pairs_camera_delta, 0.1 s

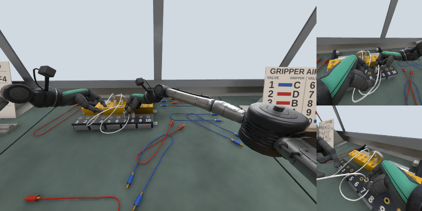R -160 30 562, -63 76 15, -45 -52 73, 3, tips 15 33 125, 16 57 126, 7 45 63, -10 43 56, -22 42 51. L -232 9 465, 69 57 45, 5 59 -81, 14, tips 15 -26 124, 15 -67 126, 6 -43 74, -10 -40 66, -22 -39 59. Base. Camera 429, 1 -82 -58

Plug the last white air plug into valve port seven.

R: position x=+0 y=+0 z=+1 grip=-3 thumb thumb_x=+2 thumb_y=+17 thumb_z=-5 index index_x=+3 index_y=-16 index_z=-6 middle middle_x=+0 middle_y=+0 middle_z=+0 ring ring_x=+0 ring_y=+0 ring_z=+0 little little_x=+1 little_y=+0 little_z=+0 | L: position x=+0 y=+0 z=+0 grip=+1 thumb thumb_x=+0 thumb_y=+1 thumb_z=+0 index index_x=+0 index_y=+0 index_z=+0 middle middle_x=+0 middle_y=+0 middle_z=+0 ring ring_x=+0 ring_y=+1 ring_z=+0 little little_x=+0 little_y=+0 little_z=+0 | base forward=+0 left=+0 turn_left=+0.0
